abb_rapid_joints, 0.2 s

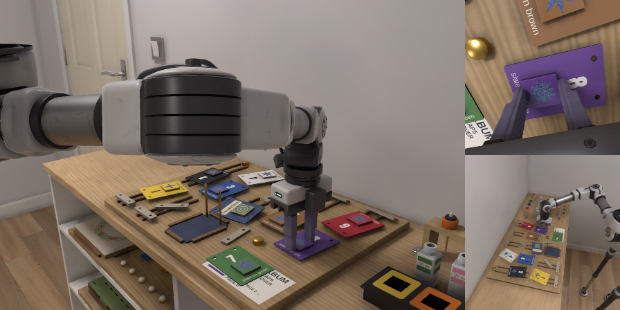R joints 77 99 -103 108 -85 75 -56, 673 -203 37, -1 0 -100, 100 -8 -1, 37. Torso joints 644. Base. Camera 127 -674 448, 60 73 -32, 77 -64 -2
MoveAbsJ [77.3,99.0,-103.3,107.8,-84.9,74.8,-56.5], vmax, fine, tool0;
g_MoveTo 36.9;
Set_torso [644.1];
Set_base [0.0,0.0,0.0];

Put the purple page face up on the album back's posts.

MoveAbsJ [78.2,101.3,-100.5,109.7,-82.3,76.5,-56.2], vmax, fine, tool0;
g_MoveTo 27.4;
Set_base [0.0,-0.2,0.0];
